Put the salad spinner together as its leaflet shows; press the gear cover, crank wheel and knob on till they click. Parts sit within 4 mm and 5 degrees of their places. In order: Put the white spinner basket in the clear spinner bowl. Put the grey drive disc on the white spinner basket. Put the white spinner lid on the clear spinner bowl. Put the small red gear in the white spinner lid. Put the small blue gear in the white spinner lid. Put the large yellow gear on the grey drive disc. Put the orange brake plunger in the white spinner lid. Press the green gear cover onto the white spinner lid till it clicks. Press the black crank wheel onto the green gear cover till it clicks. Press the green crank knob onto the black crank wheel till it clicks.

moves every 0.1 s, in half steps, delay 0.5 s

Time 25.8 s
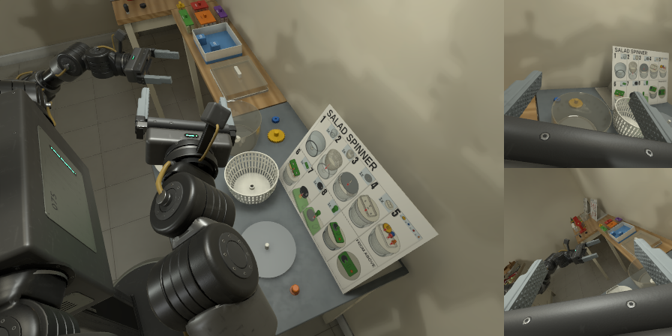C555 R471576339481507598594531516110e514601226 L439628435600507497497501400110e314652436

hold
B500500494
B500500479
R502500498 B500500460
L504498497 B500500447
L505498495 B500500447
B500500457
B500500477
L495502505
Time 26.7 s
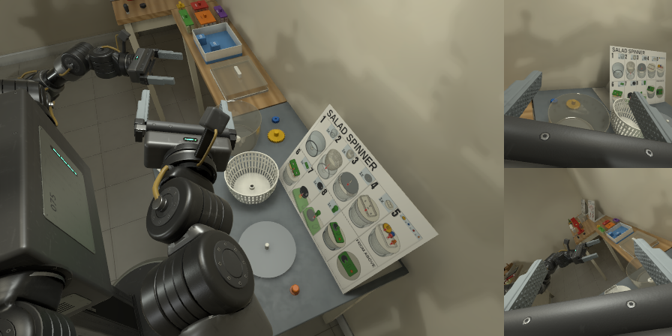C555 R472576336484507598594531513110e513601223 L444628433600507493493501400110e317652437

R497500507
hold
hold
hold
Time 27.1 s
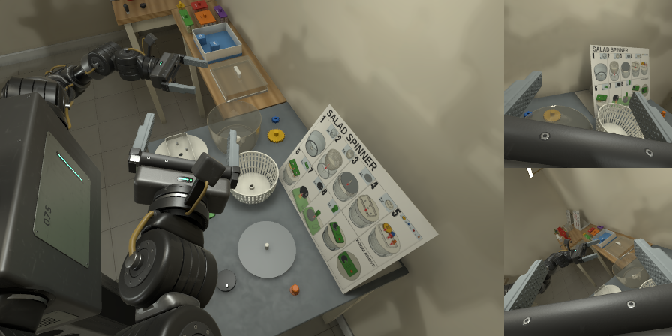C555 R476577322498507600595531500110e500601205 L462628422598507480479501402110e337652445

L500498498
R498498500
hold
hold
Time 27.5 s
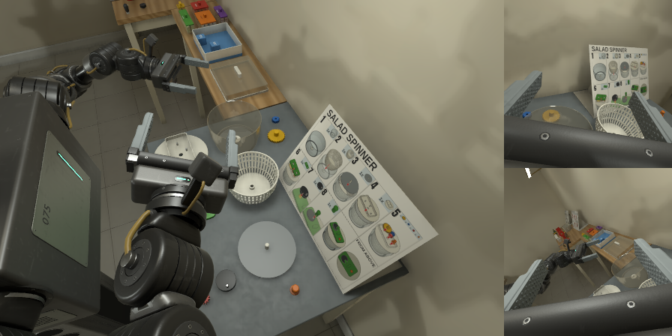C555 R475577323498507600595531500110e499601203 L461629422598507479479501402110e339652445

hold
hold
R500494500
R500488500e500488500 L500502500e498500490
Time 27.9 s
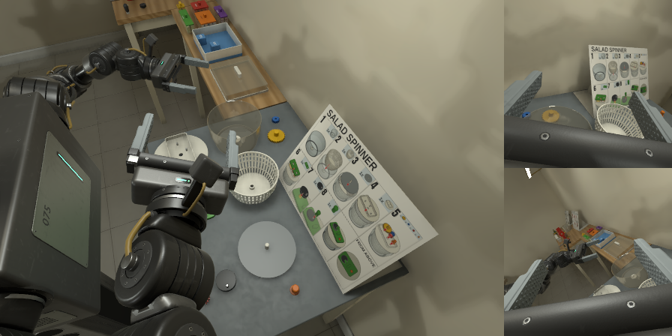C555 R475576323498507600595531500110e499601203 L461628422598507479479501402110e338652445

R500480500e500480500 Le495498485
R500472500e500472500 Le494496479
R500468498e500468500 Le493494477
R500462500e500462500 Le493492473
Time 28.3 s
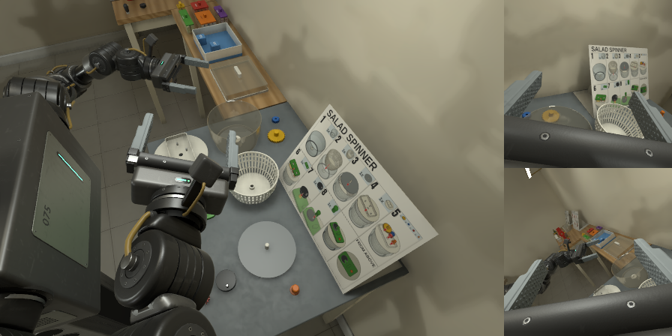C555 R475576323498507600595531500110e499601204 L461628422598507479479501402110e338652445

R500460500e500458500 Le492490471
R500458500e500456500 Le492488471
R498456500e500456500 Le492486471
R500456500e500456500 Le494484471
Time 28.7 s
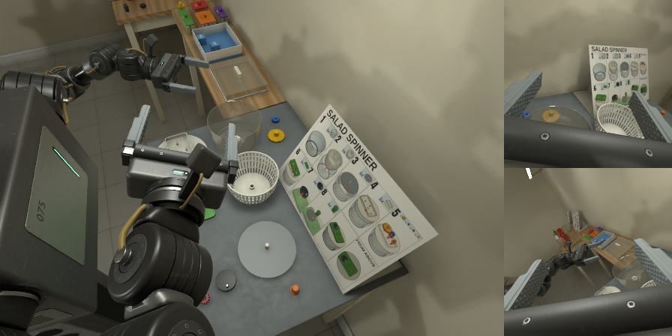C555 R475572323498507600595531500110e499598204 L461628422598507479479501402110e338652443

R500460500e500460500 Le495484473
R500466498e500466498 L500500500e495486476
R500470498e500470500 Le497486482
R500476500e500476500 L500498500e497488486
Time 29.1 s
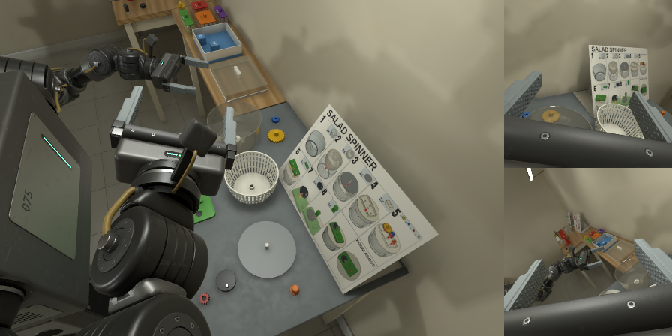C555 R475564323498507600595531500110e499589204 L461628422598507479479501402110e336650437

R500482500 Le498490492
hold
hold
hold
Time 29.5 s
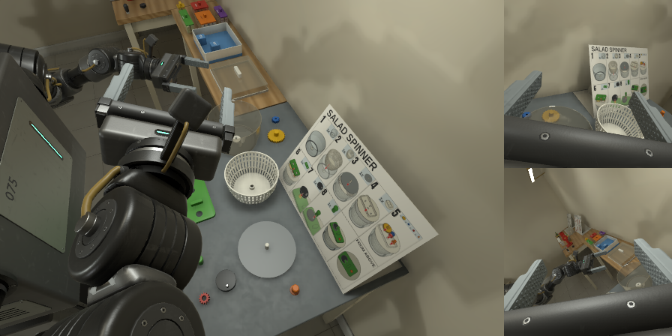C555 R475556323498507600595531500110e499581203 L461628422598507479479501402110e335647432

L513516481502504512460
L527536462505510526460
L539548450509512535460
L543554447509514537460
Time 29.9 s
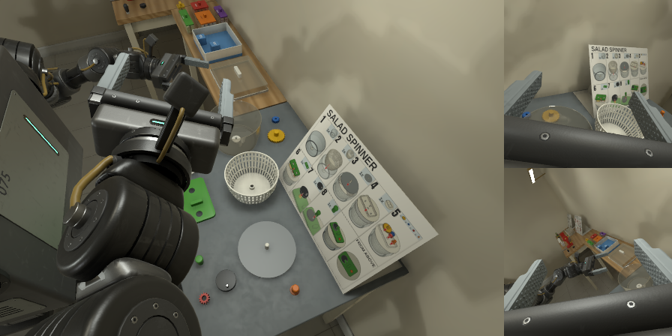C555 R475553323498507600595531500110e499578203 L461628422598507479479501402110e335645430

L540556445512514538461
L538556444512514538500
L536554446514514538500
L537554448514514538500
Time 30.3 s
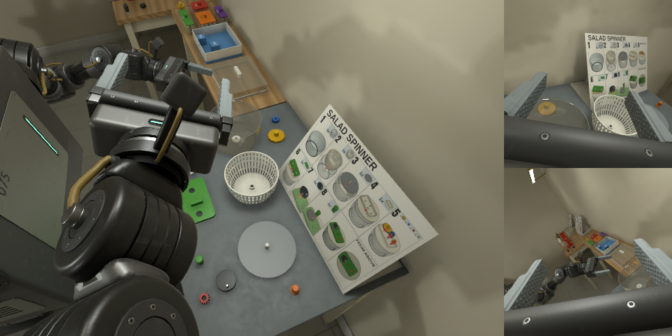C555 R475553323498507600595531500110e499578203 L465633417595518476475500403092e338643434

L537554448516514538500
L537552448515514536500
L537552448515514536500e651486491
L536552446517514537500e653470489
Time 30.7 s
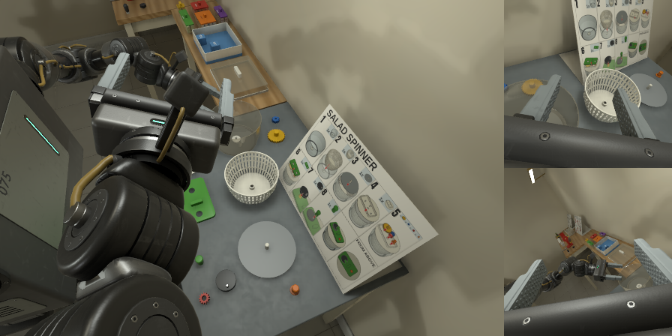C555 R475553323498507600595531500110e499578203 L473644406585543470466500406059e356635448

L535550448519514535500e645458482
L535548448519514535500e643454470
L535550450521514535500e639452459
L535548450521514535500e632450448
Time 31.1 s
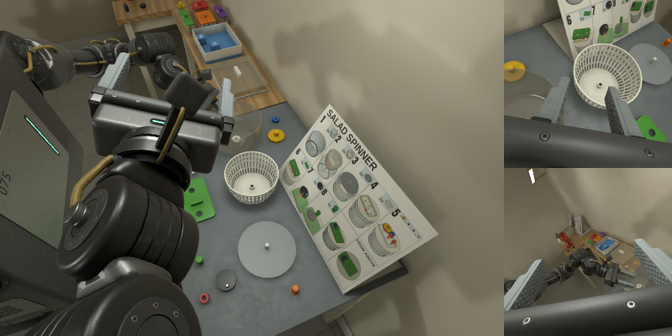C555 R475553323498507600595531500110e499578203 L480655396568566468457500410045e384633452

L535548450521514535500e627444439
L534546453521512533500e617444432
L524534465517510523500e585458443
L514520479511506514500e550470464
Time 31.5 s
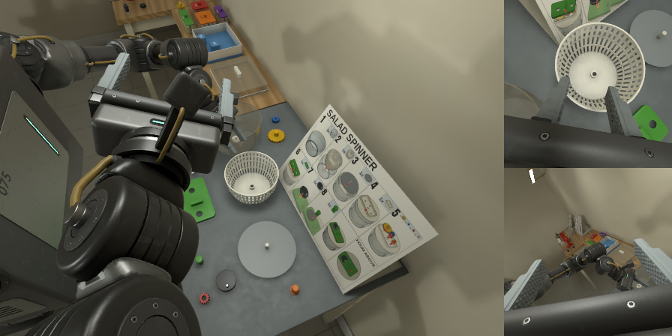C555 R475553323498507600595531500110e499578203 L488665385547584472449500414045e413626448

L504508491e523486481
hold
hold
hold
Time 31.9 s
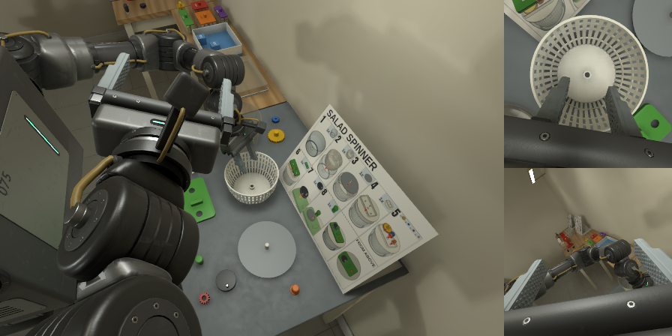C555 R475553323498507600595531500110e499578203 L495675376525595481441499419045e438616436

L500500500
L500512500502500500490
L498532500e498502500
L498556500e496502503
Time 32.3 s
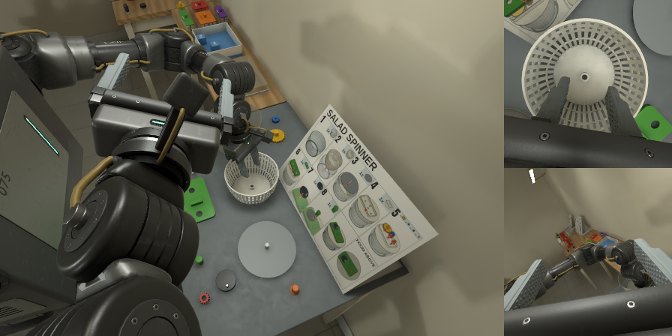C555 R475553323498507600595531500110e499578203 L496677374521597484440500420045e444612431

L498570502e494506503
L498578502e491524498
L500576500
L500566500
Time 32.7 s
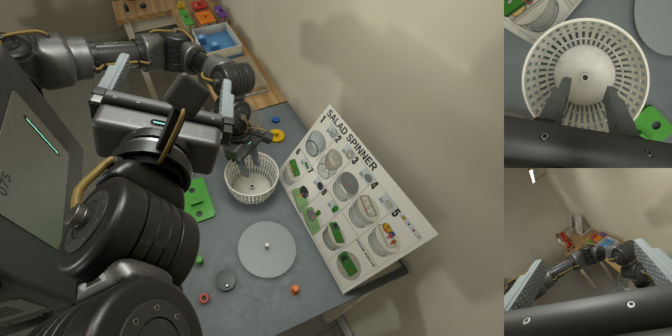C555 R475553322498507600595531500110e499578203 L496678374521597485440500420036e444612431

L500550500
L500532500
hold
L500502500
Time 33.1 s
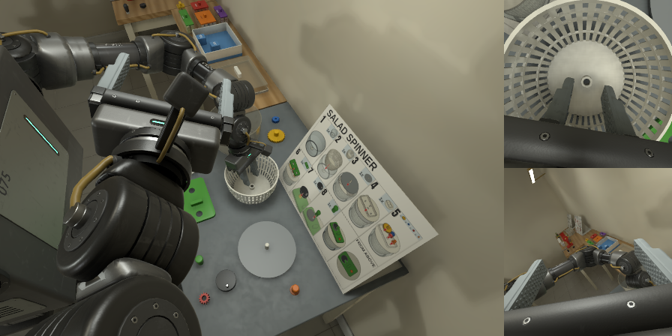C555 R475553323498507600595531500110e499578203 L496693374520597485440500420035e444614431

hold
L498500500500500500464
hold
L500500500
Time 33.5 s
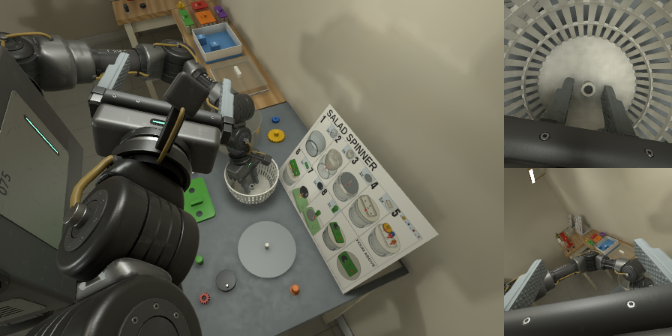C555 R475553323498507600595531500110e499578203 L496702374521597485440500420035e442620429

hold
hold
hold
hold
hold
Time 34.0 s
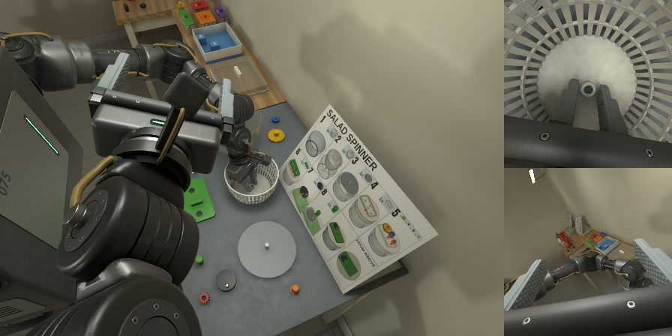C555 R475553323498507600595531500110e499578203 L495702374521597485440500420018e442621429

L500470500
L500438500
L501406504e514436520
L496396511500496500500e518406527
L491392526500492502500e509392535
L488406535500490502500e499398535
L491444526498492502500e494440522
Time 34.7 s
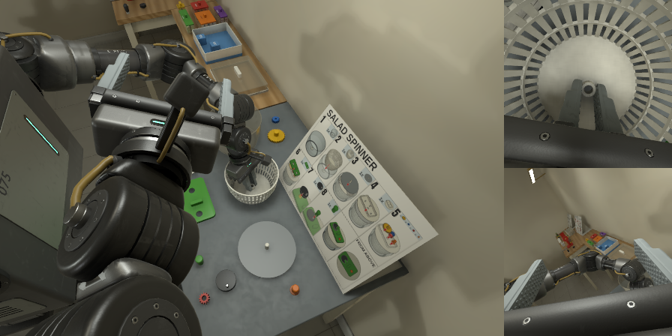C555 R475553323498507600595531500110e499578203 L495700374521597485440500420016e442620429

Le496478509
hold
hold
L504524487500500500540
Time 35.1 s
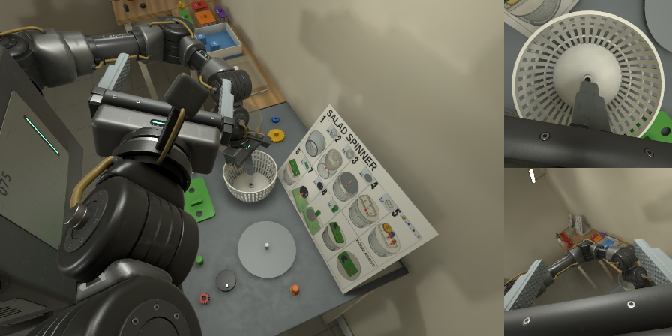C555 R475553322498507600595531500110e499578203 L495681377522596486442501419000e445604434

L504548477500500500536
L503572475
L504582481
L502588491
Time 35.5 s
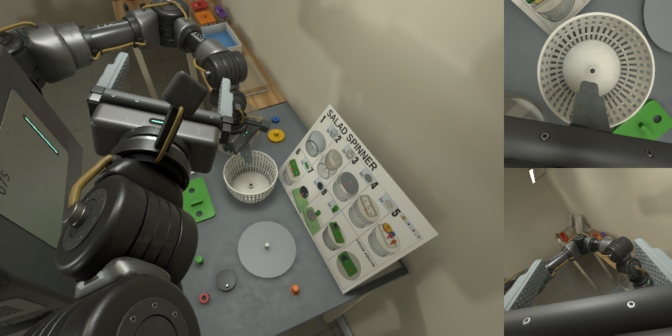C555 R475553323498507600595531500110e499578203 L494674380522597486445500417000e444596437

L500588498
L498572500
L498552500
L500526500
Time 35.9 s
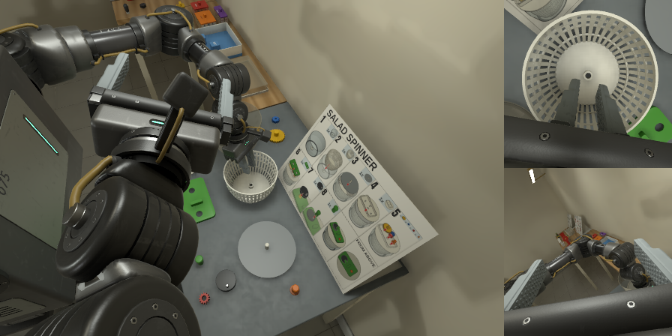C555 R475553323498507600595531500110e499578203 L495682376521597486445500417029e445602434

L500510500
hold
L500502500500500500464
hold
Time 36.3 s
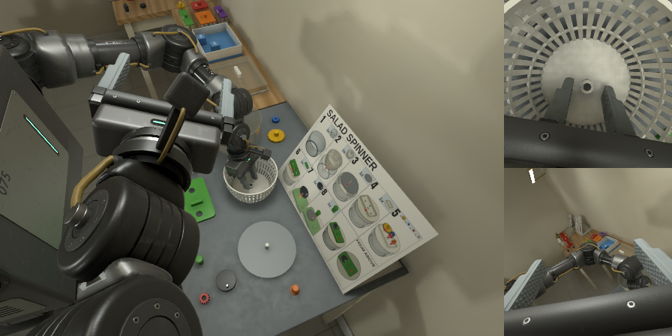C555 R475553323498507600595531500110e499578203 L495699375521597486445500417036e444612431

hold
hold
hold
hold
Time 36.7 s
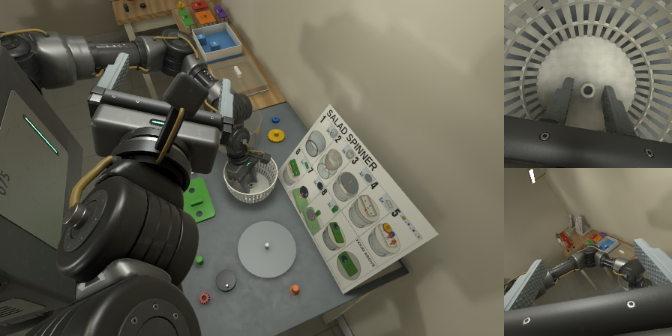C555 R475553323498507600595531500110e499578203 L495702375521597486445500417036e444614430

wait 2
L500472500
L500440500
L501406504500498500500
L496392511500496500500
L493386526500492500500
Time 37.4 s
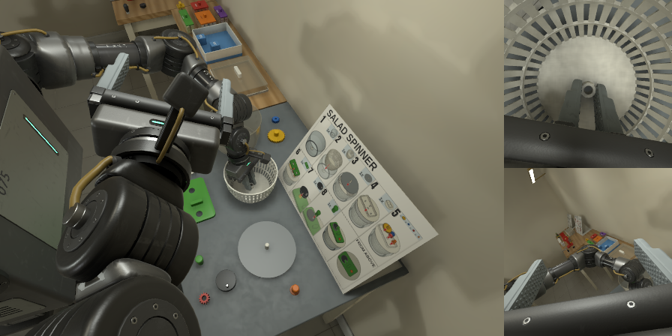C555 R475553323498507600595531500110e499578203 L495702375522597486445500417016e444614430

L488392541500488500500e488414535
L482412565500482502500e472412546
L476432586500476502500e453430554
L471460603500470502500e433462562
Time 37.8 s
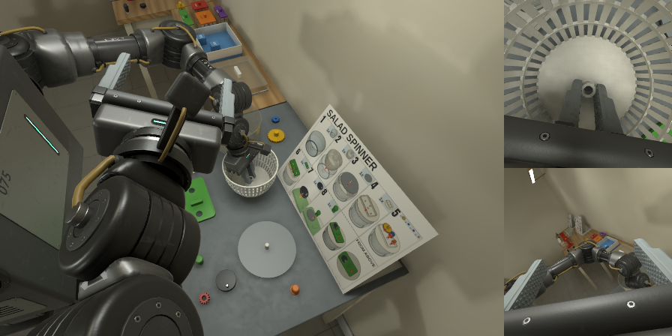C555 R476553323498507600595531500110e499578203 L495689376522597486446500416016e445609432

L469482612500468500500e424484560
L467502612500468500500e423496554
L467514612500468500500
L470520608500468500500
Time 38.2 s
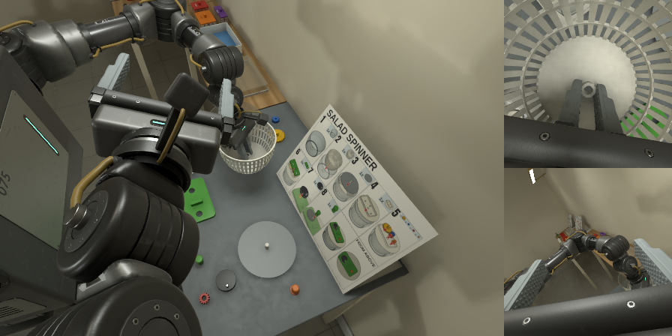C555 R475553322498507600595531500110e499578203 L492670385523597488454500411016e442593440

L471522601500470500500
L476518578502478500500
L485510550502486500500
L494504524
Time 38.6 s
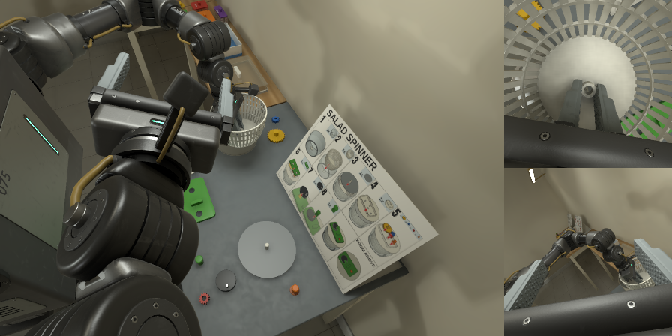C555 R475553323498507600595531500110e499578203 L486667407525597493474500403016e428588451

L498502509500496500500
hold
L500500500
hold
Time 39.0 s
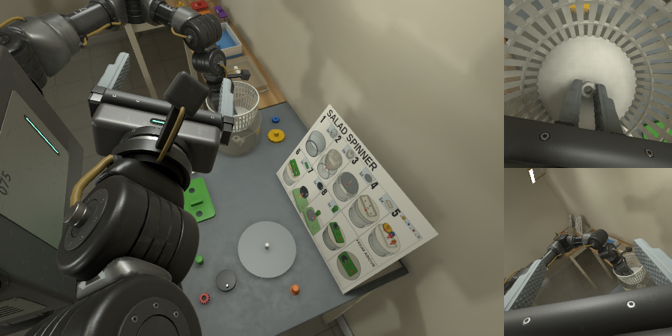C555 R475553323498507600595531500110e499578203 L481671426526597498492500400016e414590458

hold
hold
L498526498
L498556498
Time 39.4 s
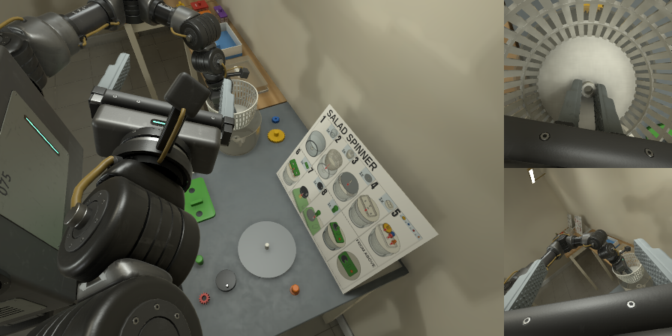C555 R475553323498507600595531500110e499578203 L480672428526597499495500400016e412590459

L498584500
L500590502
L498582500
L498564500e506528491
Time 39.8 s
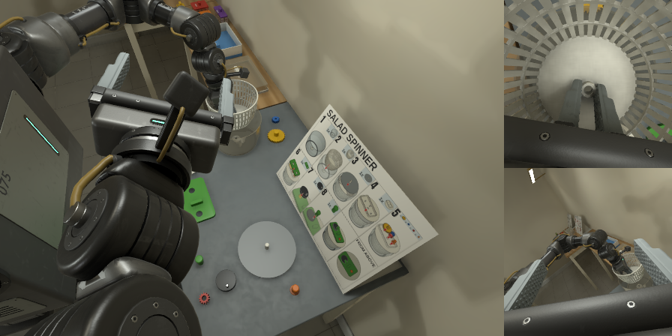C555 R475553323498507600595531500110e499578203 L480672428526597499495500400016e412590459

L500542500
L500530500
L500526498
L498524498
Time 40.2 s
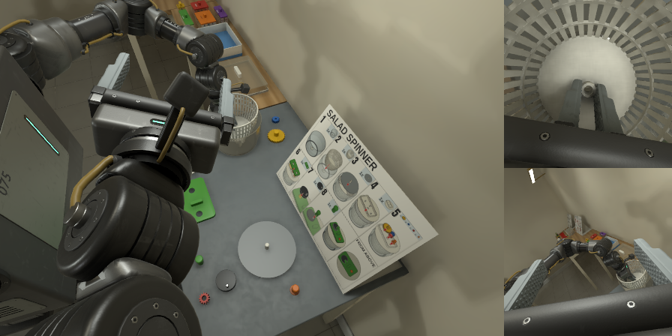C555 R475553323498507600595531500110e499578203 L480689428525597498495500400016e413598458

L500514500
hold
hold
hold
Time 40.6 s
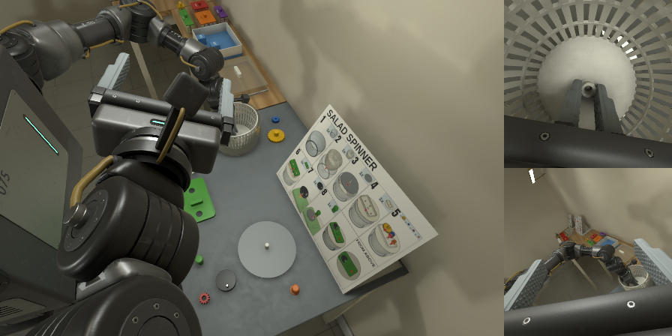C555 R475553323498507600595531500110e499577203 L480697428526597499495500400016e414603456

L498500500500500500515
hold
hold
hold
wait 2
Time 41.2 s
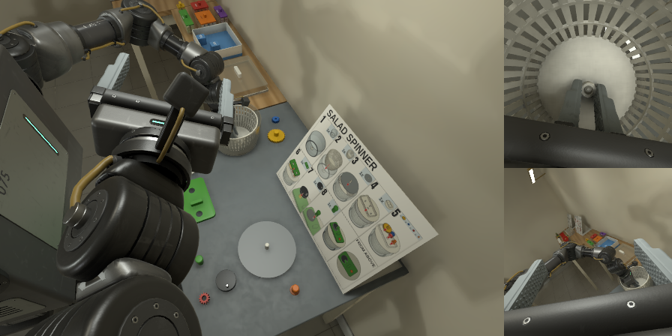C555 R475553323498507600595531500110e499578203 L480700428526597499495500400016e414605456

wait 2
L502468500
L502434500
L502400500
L499390494
L505394475499506496500
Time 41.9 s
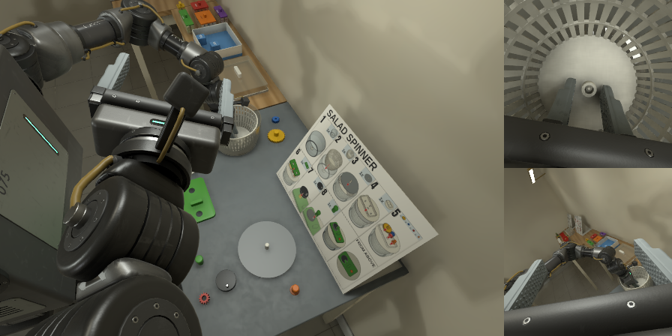C555 R475553323498507600595531500110e499578203 L480700428526597499495500400031e414605456

L514410448498514490500
L525442418497522484500
L532472394498530480508e532498488
L534496381496532478500
